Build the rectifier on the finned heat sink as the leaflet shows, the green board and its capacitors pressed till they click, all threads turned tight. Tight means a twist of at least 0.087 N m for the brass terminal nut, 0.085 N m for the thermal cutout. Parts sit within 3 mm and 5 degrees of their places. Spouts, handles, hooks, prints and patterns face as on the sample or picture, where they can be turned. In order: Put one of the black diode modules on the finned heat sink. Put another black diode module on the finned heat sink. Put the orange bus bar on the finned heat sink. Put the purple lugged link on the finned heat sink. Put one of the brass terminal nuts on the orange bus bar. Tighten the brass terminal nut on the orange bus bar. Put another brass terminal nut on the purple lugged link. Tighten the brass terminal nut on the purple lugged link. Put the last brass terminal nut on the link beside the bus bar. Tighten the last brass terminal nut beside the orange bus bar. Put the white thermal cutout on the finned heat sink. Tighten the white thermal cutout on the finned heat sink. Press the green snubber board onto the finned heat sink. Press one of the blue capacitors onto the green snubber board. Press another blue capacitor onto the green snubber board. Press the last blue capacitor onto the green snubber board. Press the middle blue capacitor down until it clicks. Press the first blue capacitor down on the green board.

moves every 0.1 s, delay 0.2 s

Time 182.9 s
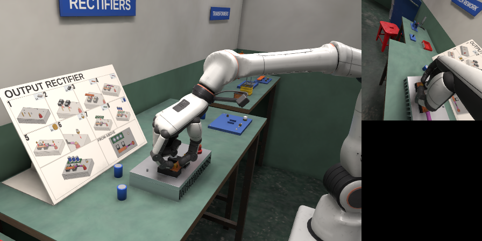C520 R501599428500600501413500450004t525548655i525585657m509561605r486557594l470555584e631529447

R501500500499489500500
hold
hold
hold
R500498501500499499500t500505500i500495500
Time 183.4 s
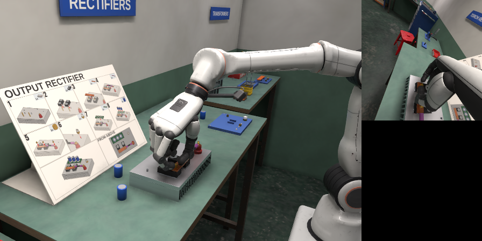C520 R501599428499600500428500431004t524548655i525585657m509561605r486557594l470555584e625529448

hold
R501499501t500505500i501495500
R502500500500501500500t500503500i501495500
R502500500500505501500t500503500i501495500
R501499501500509501500t500499499i500499499
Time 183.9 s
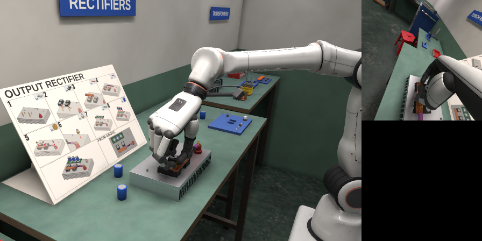C520 R501599428500600500429500430000t524553655i526581657m509561605r486557594l470555584e624530448

R501500501500513500500t501502498i500497498m500501498r500500498l500500498
R501500501500517500500t501505496i501495496m500500495r500500496l501500496
R501499501500520501500t501504498i501496498r500500496
R501499501500521501500i501495498m500500495r500500496l501501496
R501499500500521500500t501505498m500500496r500500496l501501496
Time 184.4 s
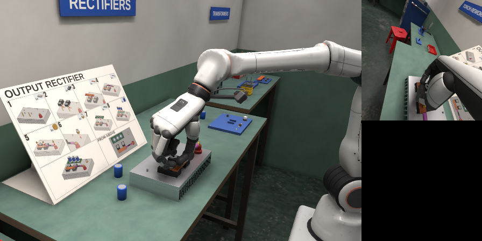C520 R501599428501600500416500445000t524553654i526579656m509562602r486557592l470556582e629529447

R502499500501521500500t501507497i501494497m500500496r500500496
R502499501501520501500i501493497m500500496r500501496l500501497
R502499501500520501500m500500496r500501496l500501497
R501499501500520500500m500500496r499501496l500501497
R501499500501520500500m500501496r499501497l500501497
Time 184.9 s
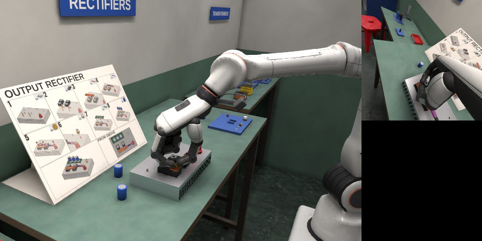C520 R501599428500600500402500481000t524553654i527579656m509562595r486557585l470557577e636529447

R502500500501522500500
R502500500500523500500m500502498r500502498l500501498
R501500500500526500500
R501499500501529500500
R501499500501535500500t502507497r499502499
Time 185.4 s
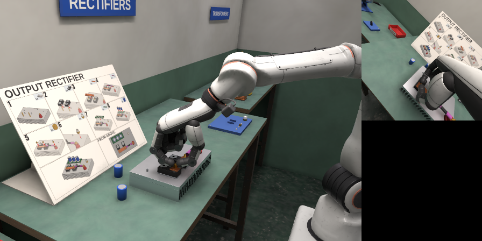C520 R501599428500600499402500522000t524553654i526579657m509563590r486559581l469559573e637529448

R501500500500539499500
R501500500500541499500
R501500500500541499500
R501500499500541499500
R500500499500539499500
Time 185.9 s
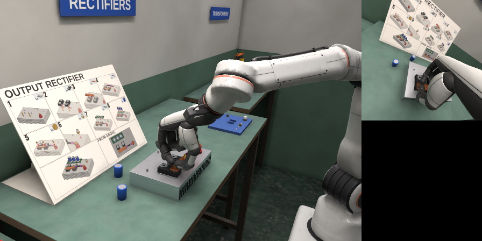C520 R502599428499600500437500577000t524553655i526578657m509564589r485561580l469559572e624530443

R500500499500534498500
R500500499500529498500t502506497i501495497
R500500499499522498500t500502499i500498499
R500500499499514499500t500499500i500501500
R501501500500502499500t500498500
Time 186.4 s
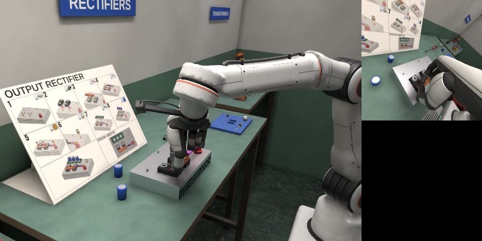C520 R502599428499600501500499600000t524553655i526579657m509564589r485561580l469559572e604535434

R501501500500491499500t500497500i500502499
R502499500500481499500t500496500i500503499
R502499501500473499500i499504500
R502498501499466500500m500499506r500497504l501498505
R501499500499461500500m500499508r501496505l500498504
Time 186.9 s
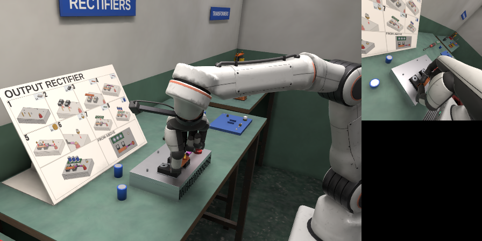C520 R501599428500600501497499600000t524551654i526581656m509564589r485561580l469559572e604535434

R502498500500459501500t501500500m499500508r501498508l500498508
R502499501500458501500m499500504r501499505l500499505
R502498501499458501500m500500503r500500504l501500503
R501498501499458501500m500500503r499500503l501500502
R501498501499463502500m500500503r499500503l501500502
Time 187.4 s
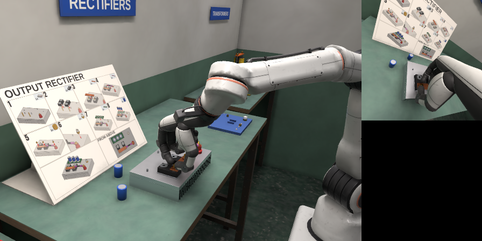C520 R501599428502600501433500574003t524549654i525584657m509563598r487558588l469556580e624530443

R501498501499469502500m500500503r500500503l500500502
R502499501499473501500m500500503r500500503l500500502
R502499501499475501500m500500503
R501498501499478501500m500500503r500500502l501499502
R500498501499479501500
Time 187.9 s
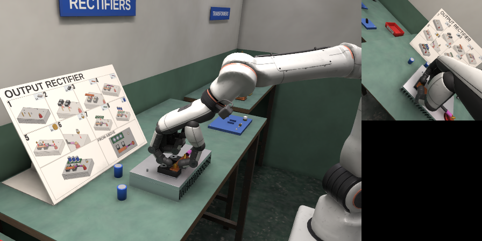C520 R502599428501600501401501517003t524549654i525584657m509562602r486557592l469556583e636529447

R500499501499479500500
R500499501499479500500m500500501
R500499501499479500500
R501499501499479500500t500499500i500501499
R501500501499478500500
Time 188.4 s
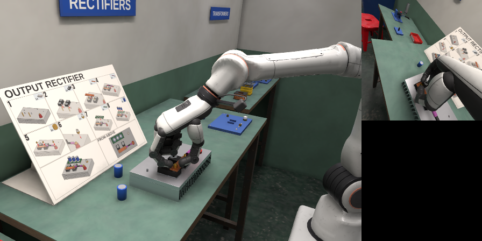C520 R501599428500600501403501476003t524549654i525584657m509562605r486557594l470555585e636529447

R501500501499477500500i500501500
R500499501499478500500t500499500
R500499501499480500500
R501499500499484499500
R501499500499489499500
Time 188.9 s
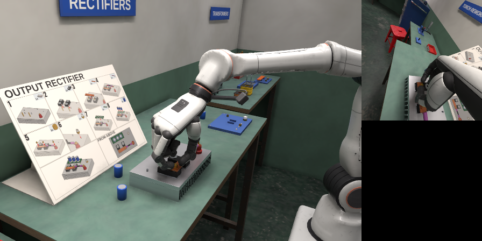C520 R501599428499600501420500440004t524548654i525585657m509562606r486557594l470555585e628529447

hold
R501499501
hold
R501499501500500500500
hold
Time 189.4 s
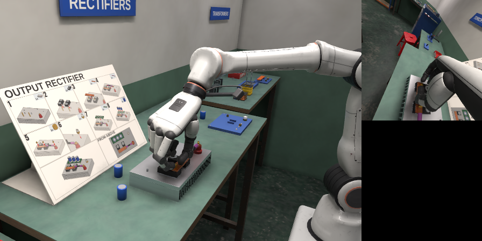C520 R501599428500600500432500427005t524548654i525586657m509562606r486557594l470555585e623530448

hold
R501499500500499500500t500505500i500495500
R501499501500498500500
R501499501500500500500i500495500
R501499501500502500500t500503500i501495500
R501499500500505500500i501495500
R501499501500509500500t500503500i500499499
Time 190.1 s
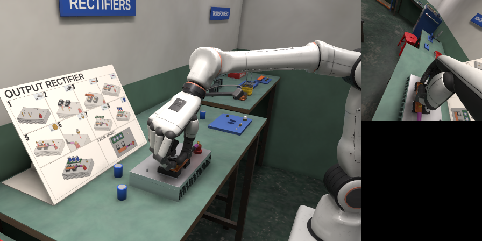C520 R501599428500600500432500426000t524553654i526581657m509562606r486557594l470555585e623530448

R502499501500514500500t500500499i500498498r500500499
R502500501500518501500t501503498i501495497m500500497r500500497l500501497
R501499500500521501500t501505497i501492497m500499495r500500496l501500496
R501499501500523501500i501493497r500500496l501501496
R502499501500523501500t501507497i501492497m500500495r500500496l501501496
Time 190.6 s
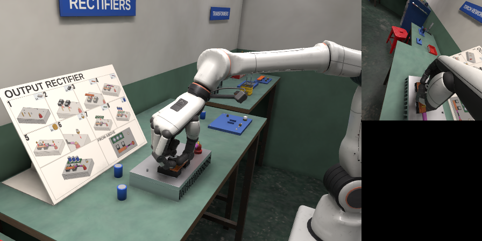C520 R501599428500600500417500444000t524554654i526579657m509562604r486557592l470556583e628529447

R502499501500522501500m500500495r500500496
R502499501500522501500r500501496l500501497
R502500501501522500500m500500496r500501496l500501497
R502500501501521500500m500500496r499501496l500501497
R502500501500521500500
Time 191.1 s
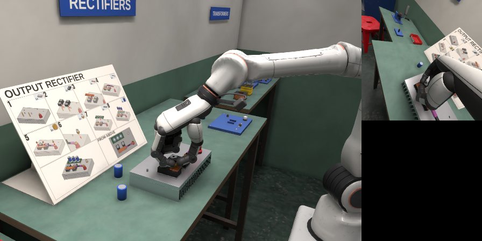C520 R501599428500600499401500484000t524553655i526579657m509562597r486558586l470557577e636529447

R502500501500522500500m500500496r500501497l500501497
R502500500501525500500
R501500500501528500500m500501497r500502498l500501498
R501500501500531500500
R501500500500536500500t502507496m500502499r499502498
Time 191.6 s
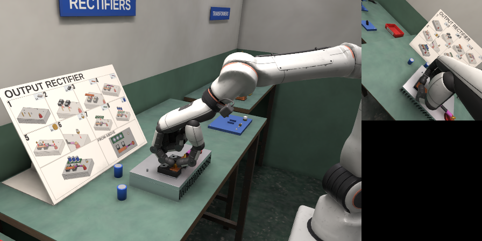C520 R501599428500600500404500527000t524553655i526579657m510562591r486559581l469559573e637529448

R501500500500541499500
R501500500501543499500
R501500500501543499500
R501500500500543499500
R500500499500541499500
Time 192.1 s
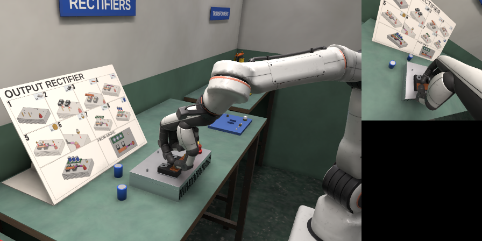C520 R502599428499600500445500584000t524553655i526578657m510564589r486561579l469559572e624530443

R500500499500536498500
R500500499500531498500t501506497i501495497
R500500499499524499500t500502499i500498499
R500500499499514499500t500499500i500500499
R501501500500503499500t500497500i500501499
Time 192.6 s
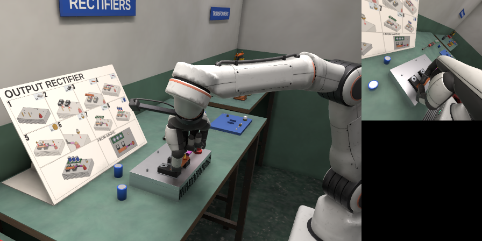C520 R502599428499600500509500600000t524553655i526579658m510564589r486561579l469559572e602536434

R501501500500492499500i500501499
R502499500500481499500t500496500i499502500
R502498501500474500500t500496500i499504500
R502498501500467500500t500498500
R501498501500462500500i500503500m500499505r500498503l500499502
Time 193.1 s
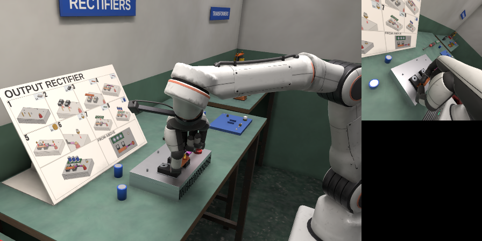C520 R502599428501600500498500600001t524550654i526581657m510564589r486561579l469559572e602536434

R501499500500459501500t501501500m500498510r500497509l501497507
R502499500499457501500m499497511r500499507l501498505
R502498501499457501500m499500508r500499504l502497505
R501498501499458502500m500500503r500500503l501498504
R501498501499462502500i500499499m500500503l501498504
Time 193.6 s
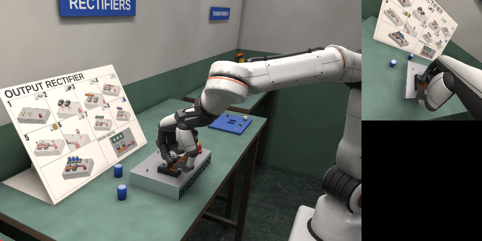C520 R502599428502600501431501573003t524549654i526585657m509561600r486558587l469557578e622530442

R502498501499467502500m500500503r500500503
R502498502499472501500m500500503r500500503l500500502
R501498502499474501500m500501502r500500503l500501502
R500499502499476501500
R500499501499478501500r500499502l501501501
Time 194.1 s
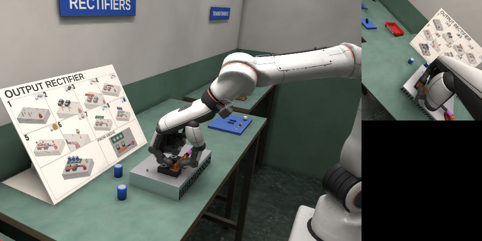C520 R502599428501600501402501517002t525549654i526584656m509561604r486558591l470555583e636529447

R501499501499479501500
R501499501499480501500
R500499501499480500500
R500499501499479500500t500499500i500501500
R501499501499478500500
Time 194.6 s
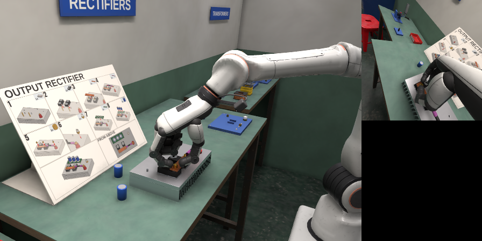C520 R502599428500600501403500477003t525549654i526584656m509562605r486557594l470556584e636529447

R501499501500478500500
R500499501500479500500
R501500501499481499500
R501499501499486499500
R501499501499490500500
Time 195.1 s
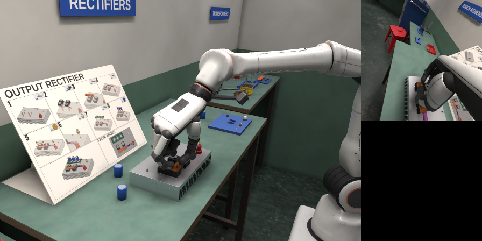C520 R501599428499600501420500440004t524548655i526585657m509562605r486557594l470556584e630529447

R501499501499495500500
hold
hold
R501499500500499500500t500503500i500497500
R501500501t500505500i500495500
